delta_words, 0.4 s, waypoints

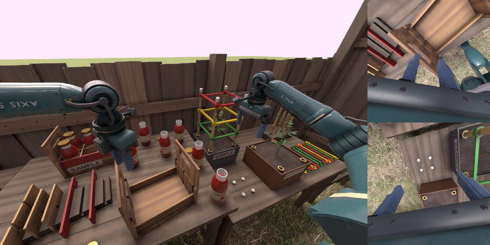R 291 300 468, 0 100 -1, -34 1 94, 110. L -181 294 261, 0 100 0, 88 0 -48, 36. Base. Camera 564, 0 50 87, 100 0 0

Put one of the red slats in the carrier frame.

R right 0 L left 100 away 20 ccw 28 tipleft 1 open 6 B499500500
